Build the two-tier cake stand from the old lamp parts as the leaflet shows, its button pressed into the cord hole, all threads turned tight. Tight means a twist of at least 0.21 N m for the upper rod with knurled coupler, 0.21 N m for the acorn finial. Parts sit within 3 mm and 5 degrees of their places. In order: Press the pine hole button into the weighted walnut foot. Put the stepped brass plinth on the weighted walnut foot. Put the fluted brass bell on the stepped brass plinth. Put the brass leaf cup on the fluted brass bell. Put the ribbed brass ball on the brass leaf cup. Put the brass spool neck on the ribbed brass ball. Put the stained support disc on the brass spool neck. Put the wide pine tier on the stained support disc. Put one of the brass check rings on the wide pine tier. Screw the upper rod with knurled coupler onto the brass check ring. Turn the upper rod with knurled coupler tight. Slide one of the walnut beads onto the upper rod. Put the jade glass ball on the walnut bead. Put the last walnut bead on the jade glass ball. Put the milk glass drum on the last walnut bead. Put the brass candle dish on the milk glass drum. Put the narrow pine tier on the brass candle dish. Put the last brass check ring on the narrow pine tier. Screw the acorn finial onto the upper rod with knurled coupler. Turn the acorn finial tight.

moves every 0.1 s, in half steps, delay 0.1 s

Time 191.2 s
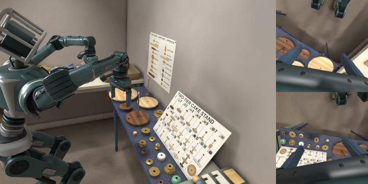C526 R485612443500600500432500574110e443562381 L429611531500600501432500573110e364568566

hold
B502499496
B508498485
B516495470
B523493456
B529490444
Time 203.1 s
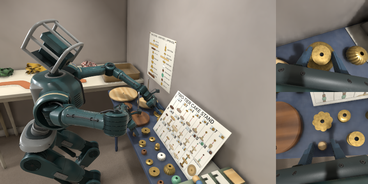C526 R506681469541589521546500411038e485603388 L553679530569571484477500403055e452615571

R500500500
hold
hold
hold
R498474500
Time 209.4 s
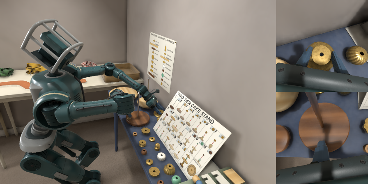C526 R496675504540588524553500415000e491601421 L553678530569571484477500403055e452614571

R521466461502510498540e496474460 L465430501500504500500
R535476430503516495540e494480432 L441428500500506500500
R544488414503520493540e492490420 L426428498500508500500
R545496411503522493540e489496423 L422432497500510500500
R545496409503522493540 L422432497500510500500
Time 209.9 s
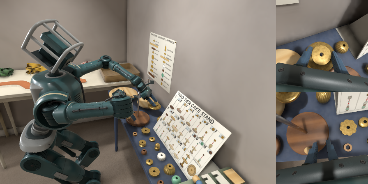C526 R505670486547586520539500408034e489597404 L537659530568570480471501404055e441602584

R545496409502522491537 L422434497500510502500
R545498411502522491500 L422434497498510502500
R544498412501522494500 L422432497498510500500e439466533
R545498409501522494500 L423432493500508500500
R547496409500522492500 L422432485500508500500
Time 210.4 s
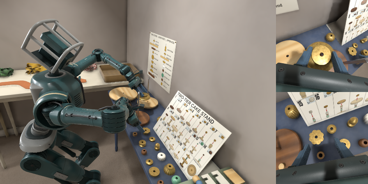C526 R517669461556582511520500402071e482599383 L516640529566571474463500407055e425593594

R545496411500522492500e468504441 L424434478500510500500
R545496409500522492500e464504444 L427434474500510502500
R545496409500522492500e465512450 L433436469500510502500
R545498409500522492500e467514456 L440444467500508500500
R545498411498522492500 L458458474500506500500
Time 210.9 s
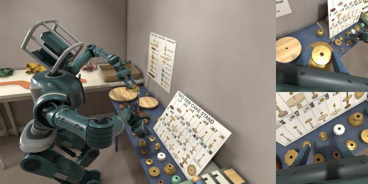C526 R529668436563577500499500400071e472601368 L497623522564571469456500410055e414587597

R545496409498522492500 L472474481
R545496409498522492500 L488488490
R545496409498522492500
R540498416498522492500
R536498427499518494500 L500500500
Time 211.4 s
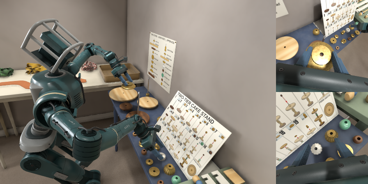C526 R541667411567573485479500402071e464605359 L493620519563571468454500411055e413585597

R526498446499514496500
R516498468499508496500e495496497
R507498484
hold
hold
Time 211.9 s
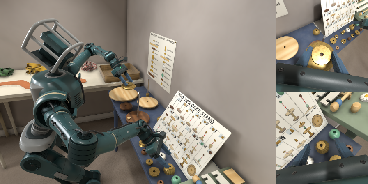C526 R545666403568571480472500404071e462605358 L493620519563571468454500411055e413585597

hold
hold
hold
R500502502
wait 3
R509518502500506500500 L520500488
R519536502500510500500 L542500475
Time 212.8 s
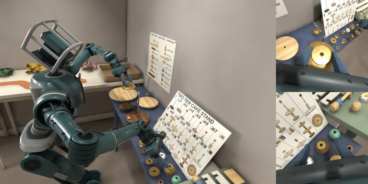C526 R546667403568571480472500404071e464605359 L494620519563571468454500411055e415585596

R523552504500510500500e532520526 L557500468
R519556502500508500500e524528520 L557498468
R511548502 L555498469
R502534502 L547502472
R500522500 L529510482e525496481
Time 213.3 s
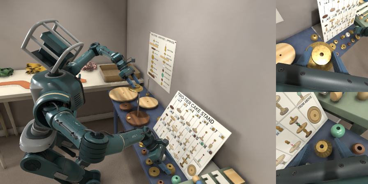C526 R550680404566571475465500406071e470611364 L508620510562571468454500411055e429582586

R498516500500500500473 L511520494e509502494
R500508500 L502524500e503508504
L500528500e503510504
L500538500e505512503
L498554500500500500500e507520505
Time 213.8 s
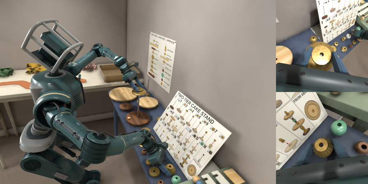C526 R550683404566571475465500406057e470611365 L511626509563571468454500411055e431584586

L498574500e511530506
L498592500e517538505
L498602500e519546504
L498602500e521552502
L498600500
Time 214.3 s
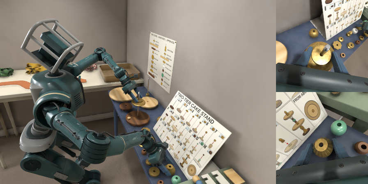C526 R550683404566571475465500406057e470611365 L511650509563570467454500411055e436595587

L498594500
L498576500
L498556500
L498536502
L498522502
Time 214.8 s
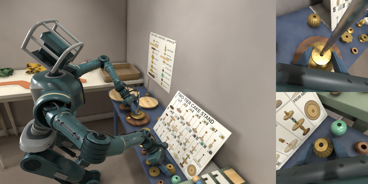C526 R550683404566571475465500406057e470611365 L511671509563570468454500411055e439608586

L498510500
hold
hold
R497476505500498500500 L498502500500500502515
R492452512500496500500
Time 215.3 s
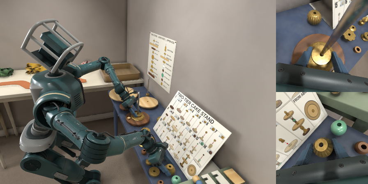C526 R550683404566571475465500406057e470611364 L511673509563570468454500411055e439609586

R483442536500488500500
R469448559500480500500 L497498505
R462452573500478500500 L480490512
R460454577500476500500e503478505 L460478522
R459454582500474500500e506474509 L444462536
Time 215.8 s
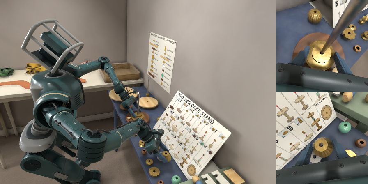C526 R543668418569571486480500402057e469606363 L508672510563571468454500411070e435607590

R459456580500474500500 L436450547500500502500
R456458578500474500500 L444438556
R458458578500474500500 L455430560501498504500
R459456580500474500500 L461426561503496504500
R459456580500474500500 L463426560503498504500
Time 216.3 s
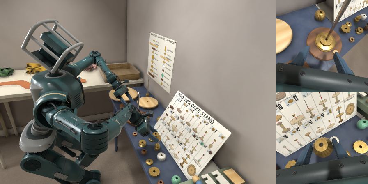C526 R532656439571571503505500400057e472600368 L493656525562572469455500410070e413598601

R457456580500474500500 L465430558501498504500
R458456578502476500500e517468533 L469438551501498504500
R459456580502474500500e515464536 L477454537
R458456578500474500500 L486470523
R456458578500474500500 L495486513
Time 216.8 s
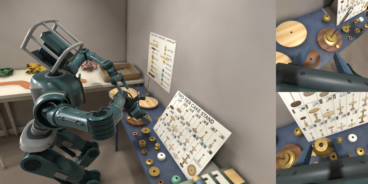C526 R520645461568571520528500404057e476592377 L485640538561574471457500410070e396598605

R458458578500474500500
R458456578500474500500
R459454580500476500500
R457456580502474500500
R458456578502474500500e506468548
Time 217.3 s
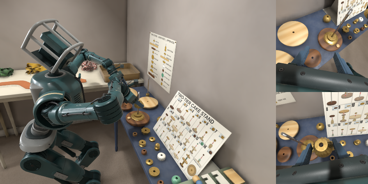C526 R509633483561571535550499413057e480584390 L485639539561574471457500410070e395598605

R461458571500476500500e503468546
R464464564500480500500e502476542
R475474546502486500500
R485484527502490500500 L500498500
R494492511
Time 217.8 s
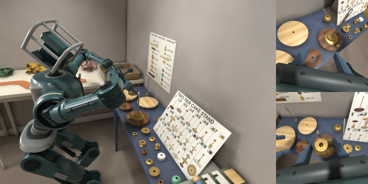C526 R500624499554571546565500424057e481579400 L485639539561574471457500410070e395598605

R499498504
R500500500
hold
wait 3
R502500498
hold
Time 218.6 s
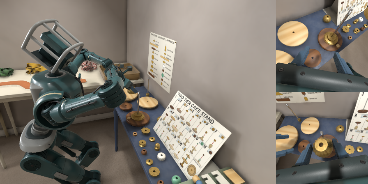C526 R499623500553571547566500425057e481579400 L485639539561574471457500410070e395598605

hold
hold
R517500515
R535500532
R543502540
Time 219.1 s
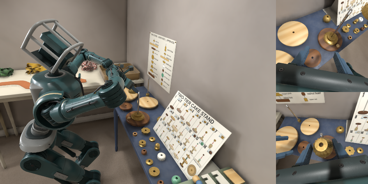C526 R503623503553571547566500425057e482580403 L485639539561574471457500410070e395598605

R542502538500500500500
R532508526
R517516515
R507520505
R500524502
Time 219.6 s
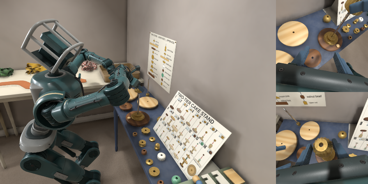C526 R510627510553571546566500425057e485582409 L485639539561574471457500410070e395598605

R498530500
R500540500e505510503
R500560498
R500578500
R500594500
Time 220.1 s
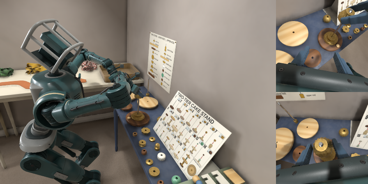C526 R510641510553571547566500425057e487588410 L485639539561574471457500410070e395598605

R500596498
R500596498
R500590500
R500572498
R500554498
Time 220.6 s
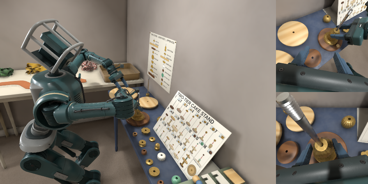C526 R510665510553571547567500425057e491603413 L485639539561574471457500410070e395598605

R500536498
R500522498
R500508498
hold
hold
R500502500498500502515
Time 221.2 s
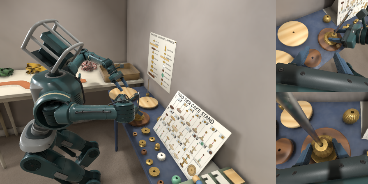C526 R510671510553570547567500425057e491606413 L485639539561574471457500410070e395598605

hold
hold
R497496496
R484486481500502500500
R472478463500504500500
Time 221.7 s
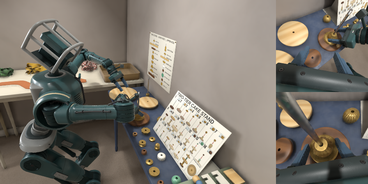C526 R510670509553571547566500425072e491605412 L485639539561574471457500410070e395598605

R483478436500512500500
R507484413498522502497
R530494406497528505500e485488436
R542502406497532505500e484492440
R545506409497532505500e483498444
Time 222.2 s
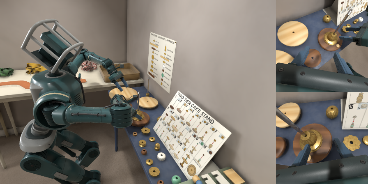C526 R511666489559572536552500415069e488602396 L485639539561574471457500410070e395598605

R541504418496530503500e484498450
R531502441498522502500e487500466
R519502464498514502500e492498481
R509502484
R503500495
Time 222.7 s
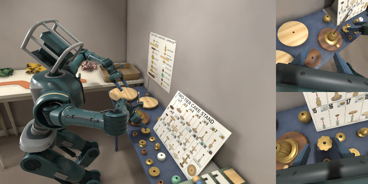C526 R519667472563575523534500406069e485602388 L485639539561574471457500410070e395598605

hold
hold
hold
L506498501500498500500
L521494504499496496500
L540490506498492490500
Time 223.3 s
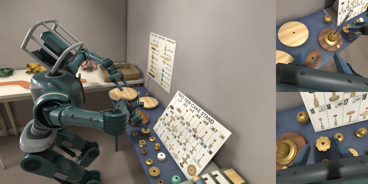C526 R519667472563575522534500406069e485602388 L487639539562573472458500409070e396597605

L561484510495488485500e525484493
L580478513492486481500e535478489
L594472512491484477500e544480487
L604470508491486473500e554484483
L608466501488490470500e559482478
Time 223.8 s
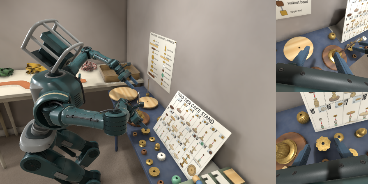C526 R519667472563575522534500406069e485602388 L509632542578558476470500405070e408593601

L611466492487496468500e564480471
L608468478488504470500e569482466
L600474462489512474500e575488458
L589484447491520477500e575492454
L575500434495528485500e573494449
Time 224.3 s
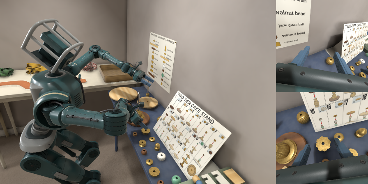C526 R519667472563575522534500406069e485602388 L537625534587534465463498407070e427588590

L558518425499534494500
L543536420505536503500
L530552425511536512500e565506438
L519562431516532519500e559512439
L509572445519526525500e553512438
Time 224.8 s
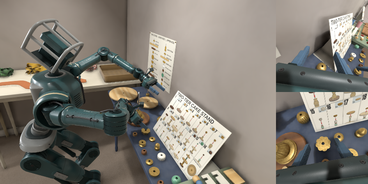C526 R519667472563575522534500406069e485602388 L548635513569541441435500424070e445589574

L502572459522522526500e545510440
L498568472524516526500e538508444
L498562482525510524500e529510451
L498550490524506520500e524510458
L499538496520504516500e516508466
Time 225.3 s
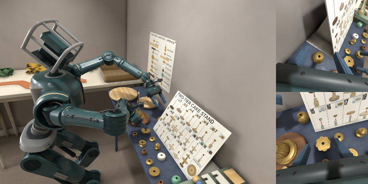C526 R519667472563575522534500406069e485602388 L548653506549568445425499433070e455592560

L498526500515502511500e513504473
L498518500509500506500e507502484
L500506500
hold
hold
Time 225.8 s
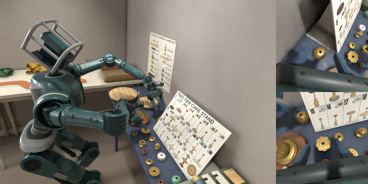C526 R519667472563575522534500406069e485602388 L548657506544574450425500434070e456593556

R509516502 L505518493
R516534507 L510540488e513536493
R520546510 L513560483e518552488
R518548509 L515568483
R511540504 L511568485
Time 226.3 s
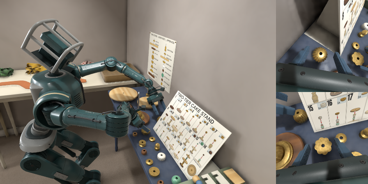C526 R523676473563575522534500406069e487607391 L551668503544574450425500434070e460603553

R504528501 L506560491
R500518502 L502544498
R500512500500500498474 L500532500
R500506500 L500522500
L500516500500500500474
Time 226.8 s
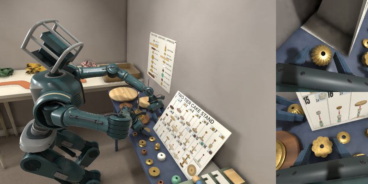C526 R523681474563574522534500406056e487610392 L552680501544574450425500434070e461611551

hold
L500502500500498502500
hold
L500500500500500500500
hold
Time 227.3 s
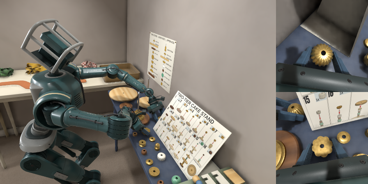C526 R523681474563574522534500406055e487610392 L552681501544574450426500433057e461612551

hold
R498476500 L496476503
R495452505500498500500 L489450508500498500500
R485430517500492500500 L471436526500494500500
R473422528500488500500 L448438545500490500500
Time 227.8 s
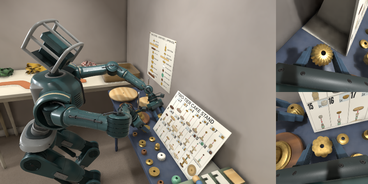C526 R522672475562574524536500407055e486605391 L549673504546574451427500432057e459603555

R469418537500486500500 L438442555500488500500
R465420540500484500500e494448511 L433444554500488502500
R463418540500482500500e492446512 L431446555500488502500
R463418540500482500500e491450514 L431446555500486500500
R463420540500484500500 L429446551500486500500
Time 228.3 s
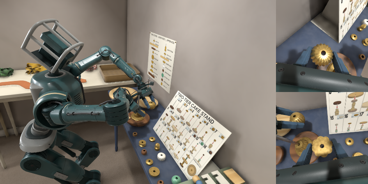C526 R512650486558574533550499413055e485592394 L531657519551574457436500423057e443579570

R463420540502484500500 L426444547500488502500
R463420540502482500500 L425444544502488502500e420448537
R465422540500482500500 L424446540502488502500e412468548
R467426537500486500500 L422446536500486500500e407482553
R469436531500488500500 L421446532500486500500e404492552
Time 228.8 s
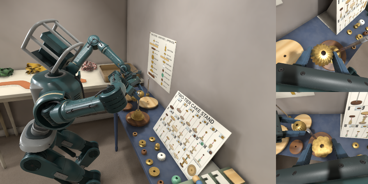C526 R503628497552574541562500422055e482581399 L510643530556574463445500416057e420567581

R480454520500490500500 L420446530500488500500e402500550
R488472513500494500500 L420446528502488502500e403512546
R495486507 L425450525502488502500e409526545
L433456522500490500500e421540542
L452468516500492500500e446542535
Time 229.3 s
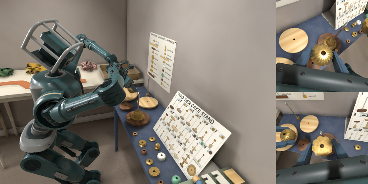C526 R499621500550574544566500425055e480577401 L489629537560574470455500411057e395571594

L470480512e470536522
L487490507e488520511
Le499508504
hold
L500500500500498500500
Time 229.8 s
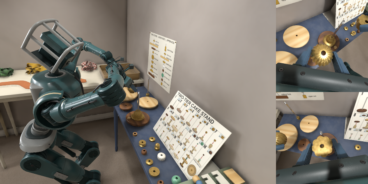C526 R499621500550574544566500425055e481577401 L485626539560574471457500410057e391576597

L500498500
hold
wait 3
L500498502
hold
hold
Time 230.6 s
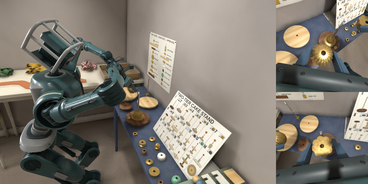C526 R499621500550574544566500425055e481577401 L485626539560574471457500410057e391576597

hold
R518500517
R535500534
R545502540
R544502538502500500500
R530508529
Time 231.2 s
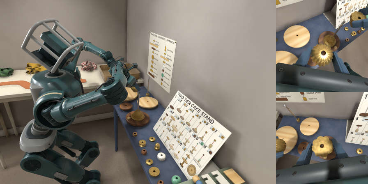C526 R507622507550575544566500425055e483579408 L485626539560574472457500410057e391576597

R515518515
R505522505
R502526500
R500534500
R500546500
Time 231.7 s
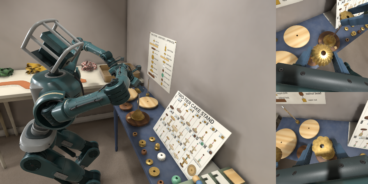C526 R510628510550574544566500425055e485583410 L485626539560574471457500410057e391576597

R500568500e509524504
R500588498e513534505
R500598498e516544509
R500594500
R498578500
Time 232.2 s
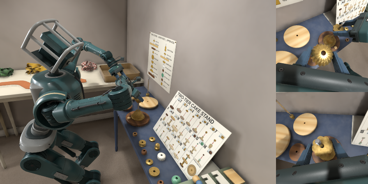C526 R510649510550574544566500425055e489593412 L485626539560574471457500410057e391576597

R498558498
R500538498
R500522500
R500510500
hold
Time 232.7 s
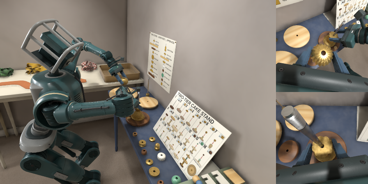C526 R510661510550574545566500425055e490599413 L485626539560574471457500410057e391576597

hold
R500500500500500500500
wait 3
R500502500500500500515 L511496484500504500500e520496496
R498504500500500502500 L525492462500510500500e543492491
L538488444500514500500e565494489
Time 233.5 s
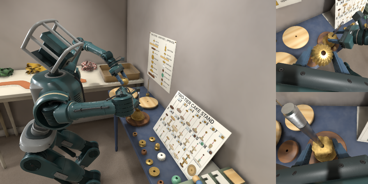C526 R510662510550574545566500425067e490599413 L487625535559575470454500411057e395575596

R497498496 L544484434500516498500e576500485
R487490484 L544484434500516498500e573494477
R473482469498502500484 L539486441498514500500
R473482444496506503500 L528488456498510500500
R481490424495510505500 L515492474500506498500
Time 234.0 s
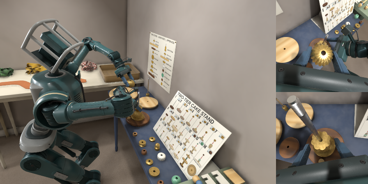C526 R506659503550575543565500424060e489596407 L498622519554575462443499418057e413573590

R495504413493512507500 L508494488
R508516409492516512500
R516520409490518512500 L500500500
R515520411492518512500
R514520409492518512500
